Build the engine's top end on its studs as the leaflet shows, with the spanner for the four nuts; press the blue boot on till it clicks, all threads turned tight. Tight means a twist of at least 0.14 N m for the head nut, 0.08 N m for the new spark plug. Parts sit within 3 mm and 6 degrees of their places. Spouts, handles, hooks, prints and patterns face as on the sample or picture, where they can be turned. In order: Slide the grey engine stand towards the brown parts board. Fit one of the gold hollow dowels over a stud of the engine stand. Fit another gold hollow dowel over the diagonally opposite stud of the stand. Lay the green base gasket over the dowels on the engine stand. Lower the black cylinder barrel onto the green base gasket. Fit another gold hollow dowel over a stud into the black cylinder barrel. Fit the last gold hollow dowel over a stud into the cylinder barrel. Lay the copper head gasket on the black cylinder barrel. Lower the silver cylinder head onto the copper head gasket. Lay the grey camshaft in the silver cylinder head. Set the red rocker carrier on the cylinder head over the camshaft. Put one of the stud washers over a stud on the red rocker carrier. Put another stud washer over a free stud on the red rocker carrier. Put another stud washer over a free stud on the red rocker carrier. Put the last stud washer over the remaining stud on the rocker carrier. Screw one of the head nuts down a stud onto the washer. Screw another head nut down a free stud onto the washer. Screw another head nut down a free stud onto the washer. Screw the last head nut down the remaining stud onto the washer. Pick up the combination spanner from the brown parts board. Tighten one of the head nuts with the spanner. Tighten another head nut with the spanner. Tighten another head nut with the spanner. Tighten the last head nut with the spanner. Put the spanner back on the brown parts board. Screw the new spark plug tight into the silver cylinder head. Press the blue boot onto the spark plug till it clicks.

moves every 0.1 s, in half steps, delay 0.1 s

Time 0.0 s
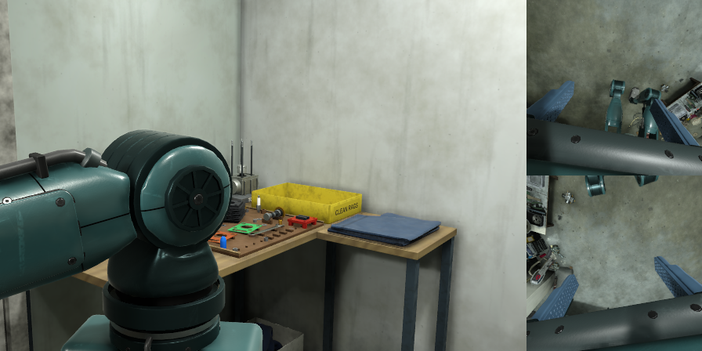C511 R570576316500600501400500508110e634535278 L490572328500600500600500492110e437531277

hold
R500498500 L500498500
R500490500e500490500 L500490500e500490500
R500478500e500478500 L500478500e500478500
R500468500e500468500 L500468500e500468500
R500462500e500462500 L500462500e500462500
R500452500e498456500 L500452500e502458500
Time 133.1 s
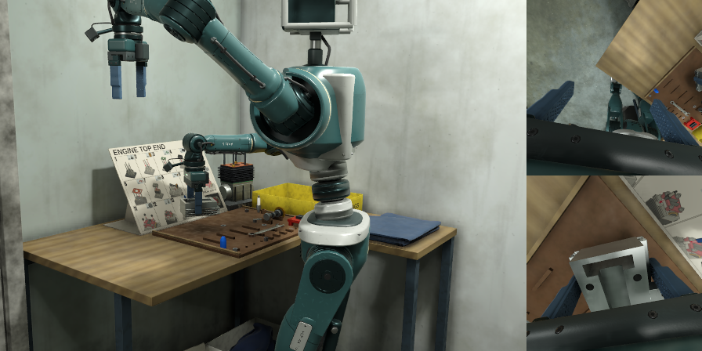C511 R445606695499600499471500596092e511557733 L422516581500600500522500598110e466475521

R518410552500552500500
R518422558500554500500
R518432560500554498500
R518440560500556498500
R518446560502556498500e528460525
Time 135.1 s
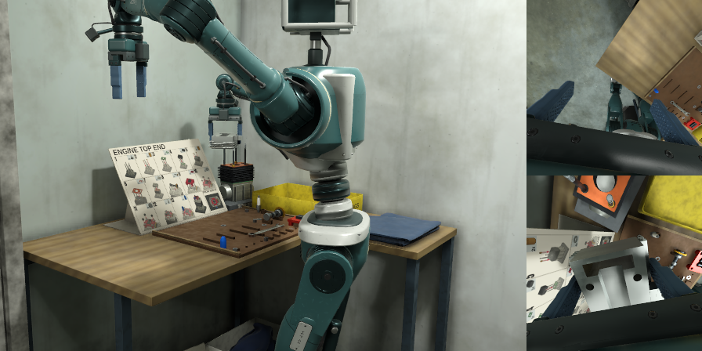C511 R465564761499600500599501485092e536532749 L422516582500600500522500598110e466475521

R527478582500556500500
R528480588500554502500
R531484593500552502500
R529490590500546500500
R525498579500536500500
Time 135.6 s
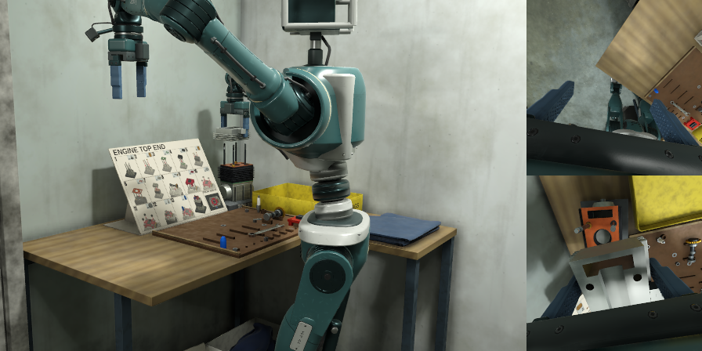C511 R472560785499600500579501439092e535529749 L422516582500600500522500598110e466475521

R517506554500520500500
R509508530
R504504513502500500500
R500498502
hold
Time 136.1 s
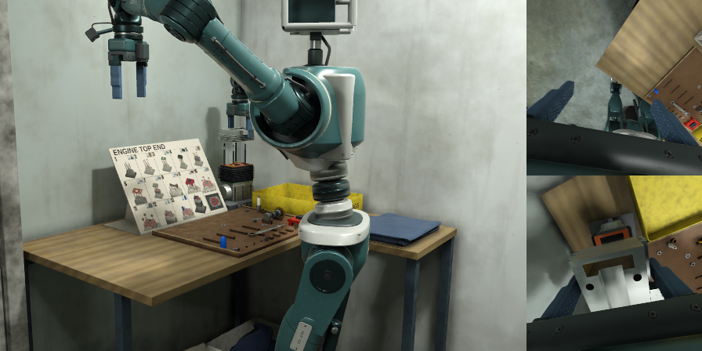C511 R475563796500600501570501429092e530529748 L422516582500600500522500598110e466475521

hold
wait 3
R499492496
R499492496498500502500
hold
hold
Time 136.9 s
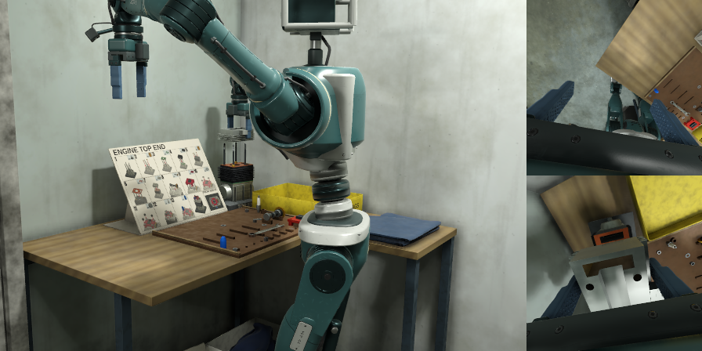C511 R475562796499600500570500429092e530529748 L422516582500600500522500598110e466475521

R502502498
R502510498
R502510498
R500508498
R500506498
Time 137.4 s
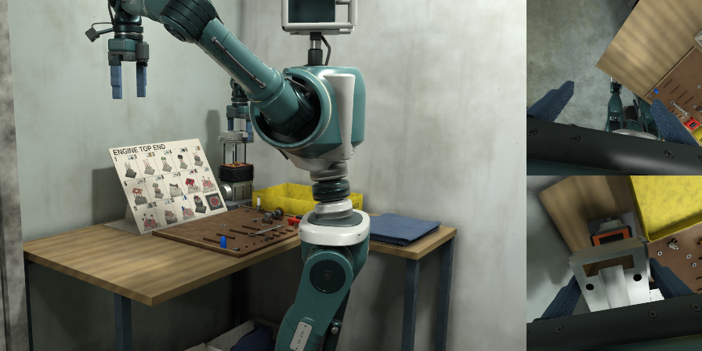C511 R475565796499600500570500429092e531530748 L422516582500600500522500598110e466475521

R500504498
R502500498
hold
hold
hold
R500508500
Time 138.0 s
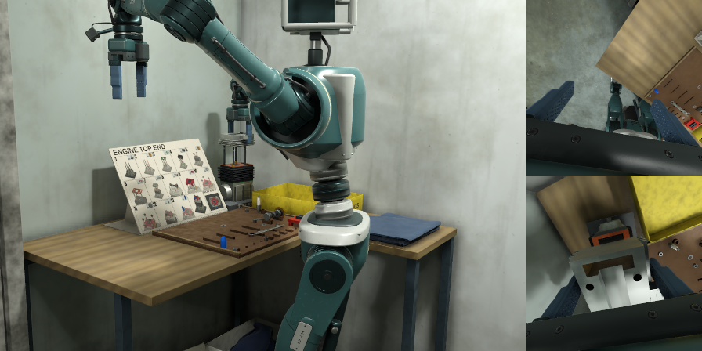C511 R475567796499600500570500429092e532530748 L422516582500600500522500598110e466475521

R500524500
R500540498
R500546498
R500548498
R500544498
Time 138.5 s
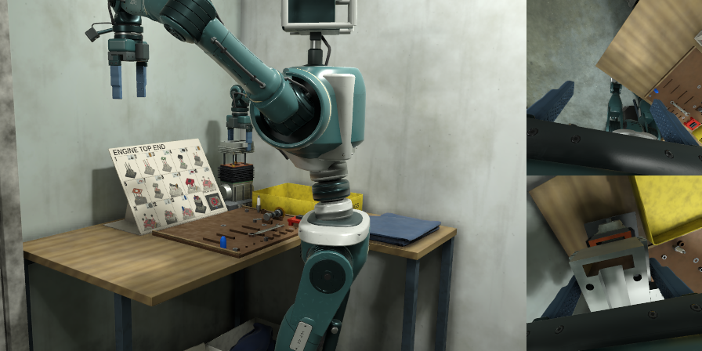C511 R475577796499600500570500429092e533533748 L422516582500600500522500598110e466475521

R500534498
R500522498
R500514498
R500512498
R500516498
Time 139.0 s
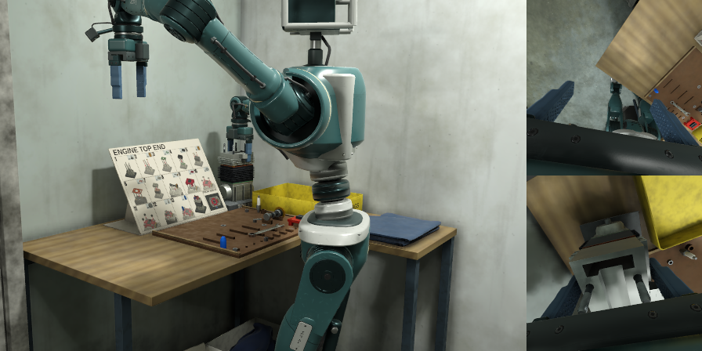C511 R475586796499600500570500429092e534536748 L422516581500600500522500598110e466475521

R500516500
R500516500
hold
hold
R500516500502500500510
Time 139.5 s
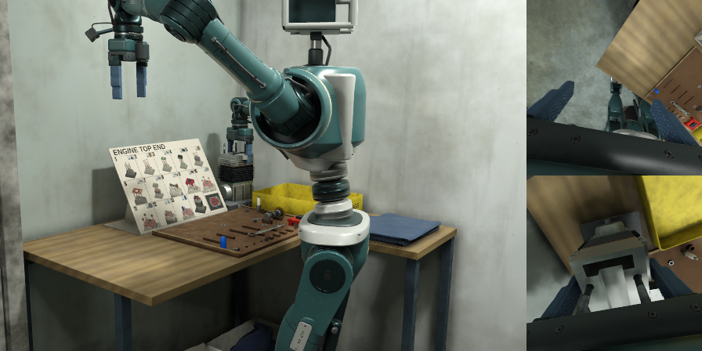C511 R475586796499600500570501429092e533536748 L423516581500600501522500598110e466475521

R500512498502500500508
R500496500
R500484500
R500480500
R500476500
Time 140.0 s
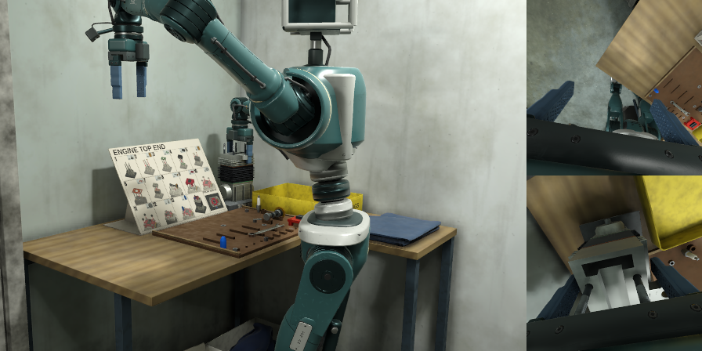C511 R475586795499600500570501429100e534535748 L423516581500600500522500598110e466475521

R500458500498500500500
R500438500
R500422500
R503416494500498500500
R513426470500492500500
